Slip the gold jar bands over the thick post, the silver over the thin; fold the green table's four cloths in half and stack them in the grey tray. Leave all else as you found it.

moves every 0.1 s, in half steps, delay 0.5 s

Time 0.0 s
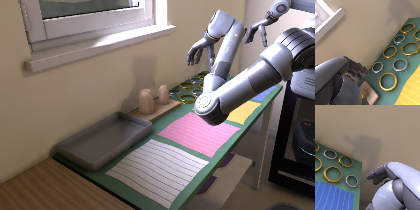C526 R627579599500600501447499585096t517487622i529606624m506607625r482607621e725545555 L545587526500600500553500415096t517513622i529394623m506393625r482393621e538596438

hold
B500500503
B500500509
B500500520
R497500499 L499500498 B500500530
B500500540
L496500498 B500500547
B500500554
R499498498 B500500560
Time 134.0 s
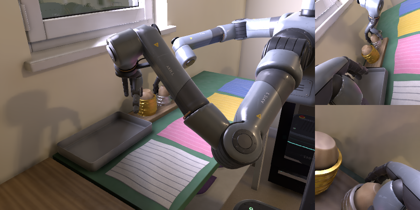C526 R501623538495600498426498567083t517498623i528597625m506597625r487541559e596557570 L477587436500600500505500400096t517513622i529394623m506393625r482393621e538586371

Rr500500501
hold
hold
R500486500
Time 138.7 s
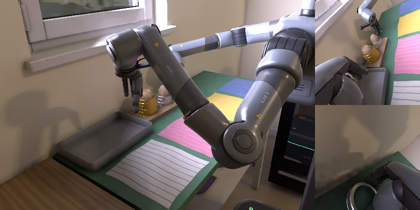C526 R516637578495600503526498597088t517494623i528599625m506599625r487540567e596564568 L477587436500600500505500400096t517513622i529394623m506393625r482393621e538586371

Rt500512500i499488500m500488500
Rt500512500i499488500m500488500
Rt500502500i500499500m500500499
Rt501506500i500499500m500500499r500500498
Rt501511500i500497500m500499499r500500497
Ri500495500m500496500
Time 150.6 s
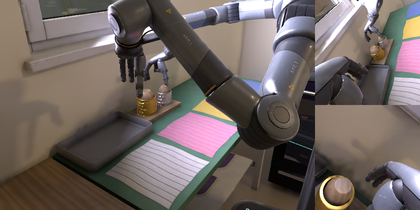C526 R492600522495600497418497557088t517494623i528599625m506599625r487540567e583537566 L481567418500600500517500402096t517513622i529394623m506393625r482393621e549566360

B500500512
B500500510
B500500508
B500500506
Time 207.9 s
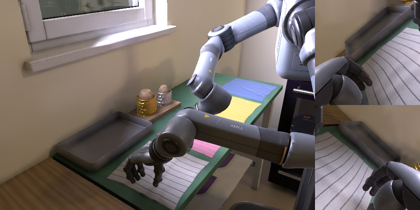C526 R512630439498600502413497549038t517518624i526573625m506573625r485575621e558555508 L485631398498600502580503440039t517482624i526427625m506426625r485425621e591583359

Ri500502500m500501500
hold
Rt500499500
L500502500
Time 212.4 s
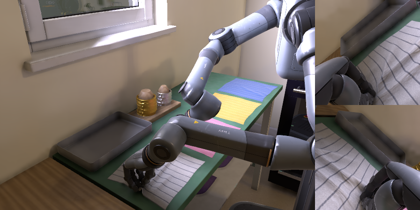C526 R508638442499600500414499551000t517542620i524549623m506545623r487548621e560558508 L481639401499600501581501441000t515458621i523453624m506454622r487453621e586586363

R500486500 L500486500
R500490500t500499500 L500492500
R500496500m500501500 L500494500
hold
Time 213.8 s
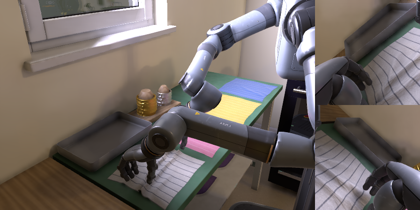C526 R508631442500600500413500550040t517518624i526575625m506575624r485575621e558554510 L481632401500600500581501441042t517481624i526423625m506422625r485422621e585584361

hold
hold
Rt501503500i501513500m500513500r499515500
Rr498517501
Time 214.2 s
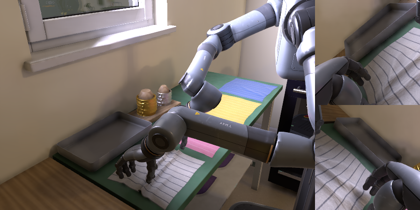C526 R508631442500600500413500550040t517518624i526575625m506575624r485575621e558554510 L481632401500600500581501441050t518479624i527412625m506412625r483402621e585584361

Rm500511500r498517500
Rt500501500r499513499
Rm500502500r499509499
hold
hold
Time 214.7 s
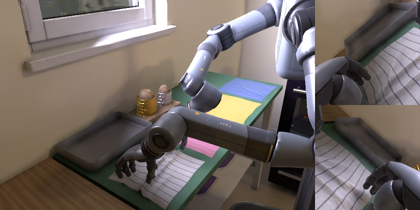C526 R508631442500600500413500550045t517520624i527582625m506581625r484583621e558554510 L481632401500600500581501441051t518479624i527412625m506411625r483400621e585584361

hold
hold
R490500506499502498500 L491500508
R479500512 L479500515499500498500
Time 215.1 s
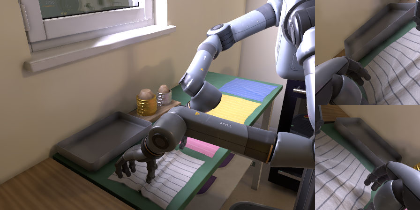C526 R508631442500600500413500550050t517521624i527588625m506589625r483599621e558554510 L481632401500600500581501441051t518479624i527412625m506411625r483400621e585584361

R469500519498504497500 L471500522496500498500
R464500522498506497500 L466500525496500498500
R464500522498508497500 L463500527498500497500
R465502519 L464502526498500497500
R473512514499504498500 L475510520
R485522509 L484520512
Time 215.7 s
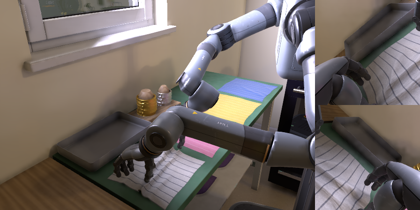C526 R506631443501600500414501551051t517521624i527588625m506589624r483600621e558554511 L479632402500600500581500441051t518479624i527412625m506411625r483400621e582585362

R495524503 L494526506500500500500
R500522500 L498522501
R500512500 L500512500
hold
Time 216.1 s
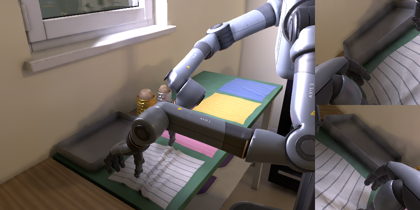C526 R498631448503600498416504554051t517521624i527588625m506589624r483600621e557553510 L471632408503600498581496441051t518479624i527412625m506411625r483400621e572586365

hold
hold
R501500502
R500502500 L500502500
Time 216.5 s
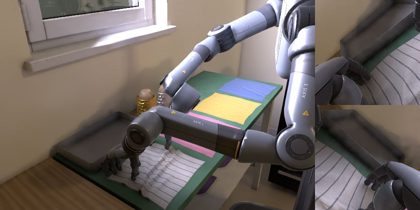C526 R496636449504600498417505555051t517521624i527588625m506589624r483600621e558555508 L469637409503600498581496441051t518479624i527412625m506411625r483400621e570587367

R500504500 L500504500
R500504500 L501504502
R500504500 L501504502
R502504499 L502506499
R502504499
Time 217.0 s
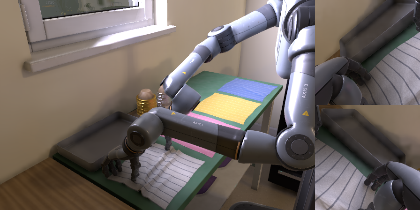C526 R496637449504600498417505555051t517521624i527588625m506589624r483600621e558556508 L469637409503600498581496441051t518479624i527412625m506411625r483400621e570587368

R500504500
hold
hold
hold
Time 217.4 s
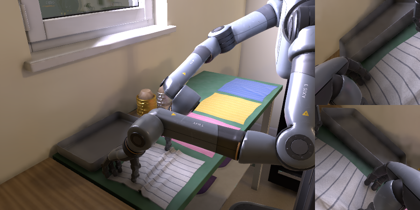C526 R496637449504600498417504556051t517521624i527588625m506589624r483600621e559556508 L469638409503600498581496441050t518479624i527412625m506411625r483400621e570587368

R498504501 L499506503
R494504506 L494506506
R491504508 L489506509
R487504510 L487506510
R486504511 L487506510
R486506511 L487506510
R485506514499502498500 L487506513
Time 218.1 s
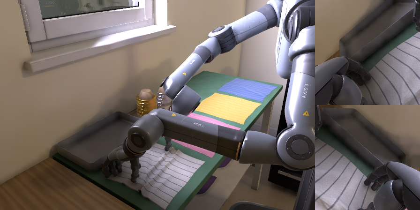C526 R496637449503600498417504555050t517521624i527588625m506588624r483600621e559556508 L469638409502600498581497441050t518479624i527412625m506412624r483400621e571587368

R485506514 L486506511
R485506514 L486506511
R485506514 L486508511
R500502500500500500500 L499502498500500500500
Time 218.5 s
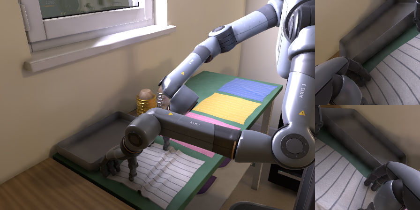C526 R494637450504600498417504555048t517521624i527586625m506587624r483600621e558556508 L467638411502600498581497441048t518479624i527414625m506415624r483400621e568587369

R504502495
hold
hold
R499502498 L501502497
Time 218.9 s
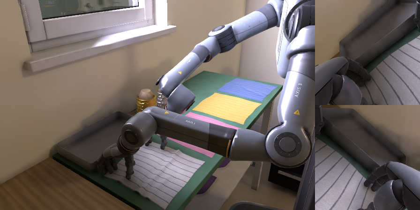C526 R491637452504600497417504556047t517521624i527584625m506586624r483600621e558555508 L464638413502600498581497441048t518479624i527414625m506415624r483400621e566587371

Ri500501500
R499496498 L499496498
R499490498 L499490498
R500490500 L499490498
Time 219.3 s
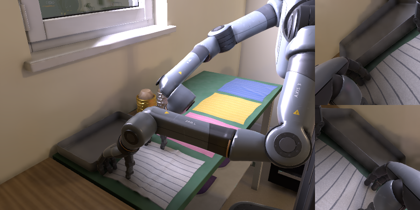C526 R492637452503600498417504556050t517521624i527587625m506589624r483600621e558555508 L464638413502600498581497441050t518479624i527412625m506412624r483400621e566587371

hold
L501498502
Rt499494500i500499500m500498500r500498500 L500500500t499506500i500502500m500502500r500503500
R509500495i499493500m500493500r501492500 L508500493500502500500i500505500m500507500r501508500
R521498485501500502500t500497500i500499500m500499500r501487500 L520498486501504502500m500510500r501513500
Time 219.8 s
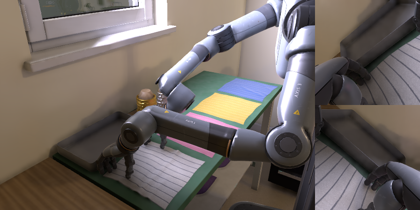C526 R491636452504600498417504556051t517521624i527588625m506589624r483600621e558555508 L464637412502600498581497441051t518479624i527412625m506411625r483400621e566587370

R532496476t501512498i500494500m500498500r501485500 L530496480501506502500i500505500m500505500r501513500
R539496472502500503500t500499500i500497500m500497500r500498500 L537494473501508502500i500505500m500504500r501513500
R535498477t500496500i500496500m500495500r500498500 L534496475503508501500t500502500i500501500m500501500r501506500
R526498482i500496500m500495500r500495500 L525498483t500495500i500502500m500503500r501506500
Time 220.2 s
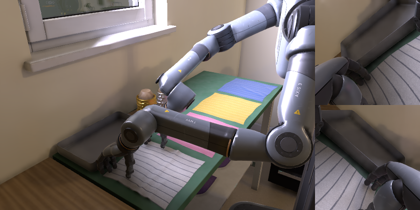C526 R492636451504600497417504556052t517519624i527588625m506588624r483599621e558554508 L465637412502600498581497441052t517481624i527413625m506412625r483401621e566587370

R514500489t500502500m500499500r501492500 L514500492500502500500t500501500m500501500r500501500
R505500497500500500500t501518497i499491499m500497499r501493500 Lt500496500i500504500m500502500r500503500
Rt500499500i500499500m500498500 Lt500502500i500502500m500500499
R500500500 Lm500500499
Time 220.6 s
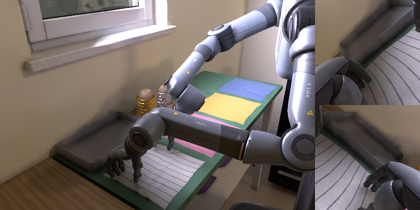C526 R499635446502600498417502556045t517521623i527582625m506584625r484587621e558554508 L471636407501600499578498437048t517485624i527419625m506420625r484417621e572586365

Li500504500m500503500
Li499508501m500508502
Lm500508502
Rt500499500 Li499508501m500509502
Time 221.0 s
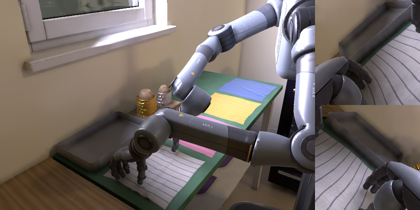C526 R502635444501600499417502556035t517526623i526575624m506580624r484580621e558555507 L474636406501600499577499436045t517483624i526421625m506422625r484421621e575585363

Li499509500m500511500
Li499510499m500512498
Li499510499
hold
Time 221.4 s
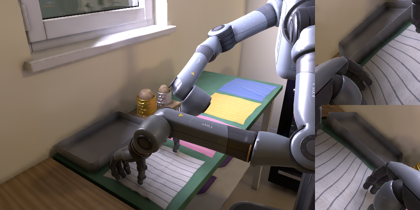C526 R502635444501600499417502556046t517516623i526578625m506579624r485579621e558555507 L474636406501600499577499436041t517485624i526427625m506427625r485422621e575585363

hold
hold
hold
Ri500497500m500496500
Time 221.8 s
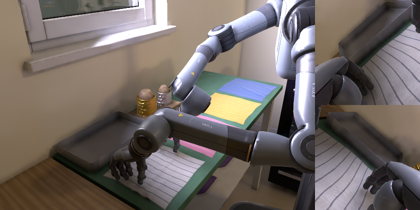C526 R502635444501600499417502556046t517515623i526578625m506579624r485579621e558555507 L474636406501600499577499436029t517485624i525438625m506440625r485422621e575585363

Ri499492501m500492502
Rm500492502
Ri499492501m500491501
Ri499491500m500489499
Ri499490499m500488498
Ri499490498
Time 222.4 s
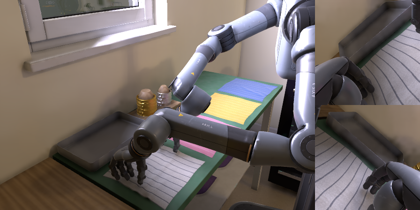C526 R502635444501600499417502556046t517515623i526577625m506578625r485579621e558555507 L474636406501600499577499436026t517485624i524442625m506442624r485422621e575585363

Rm500495499
Ri500497500
hold
hold
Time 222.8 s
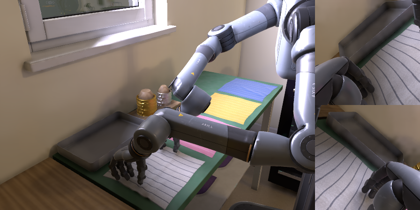C526 R502635444501600499417502556035t517515623i525567626m506567626r485579621e558555507 L474636406501600499577499436026t517485624i524443625m506442624r485422621e575585363

hold
hold
R500506500 L500506500
R500514500 L500514500
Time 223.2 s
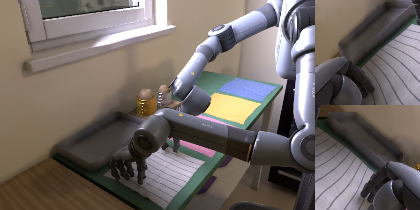C526 R502635444501600499417502556026t517515623i524558625m506558624r485579621e558555507 L474636406501600499577499436026t517485624i524443625m506442624r485422621e575585363

R500516500 L500518500
R501514502 L500516500
R501512502 L501512502
L502512499
hold
R502508499
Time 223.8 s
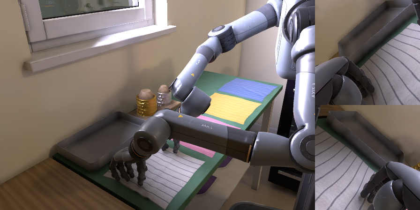C526 R502637444501600499417502556026t517515623i524558625m506558624r485579621e558555506 L474637406501600499577499436026t517485624i524443625m506442624r485422621e575585363

hold
L503512498
hold
hold
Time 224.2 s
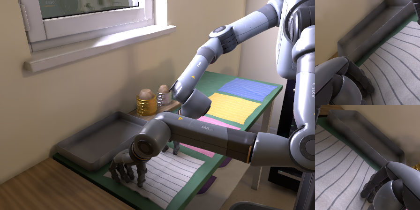C526 R501638444500600499417501556025t517515623i524557625m506557624r485579621e559556505 L473639406500600499577500436025t517485624i524444625m506442624r485422621e575585364

Rt503518501
Rt505530495
Rt506533492
Rt506534488
Rt504525489
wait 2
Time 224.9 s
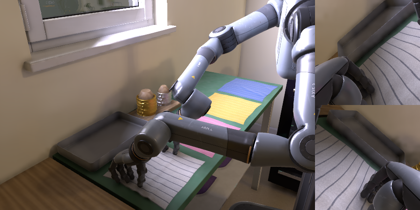C526 R501638444500600499417501556023t517518624i524557625m506557624r485579621e559556505 L473639406500600499577500436025t517485624i524444624m506443624r485422621e575585364

hold
hold
R495504503
R495500503
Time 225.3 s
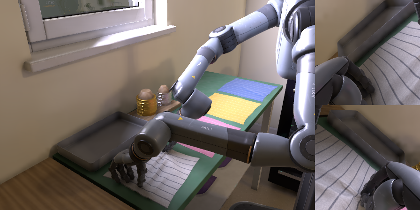C526 R502638444501600498417501556000t522549618i525559625m506558624r485579621e559556505 L473639406500600499577500436025t517485624i524444625m506442624r485422621e575585364

R495496503
R498492501
R498490501
R498488501t502508495
R499492498
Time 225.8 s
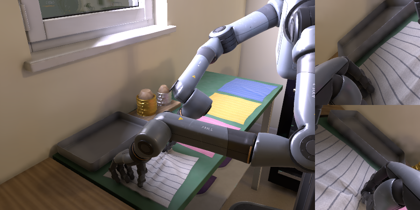C526 R502637444501600499417502556000t523552617i525562626m506558625r485579621e559556506 L473639406500600499577500436025t517485624i524444625m506442624r485422621e575586364

hold
R500500500
hold
hold
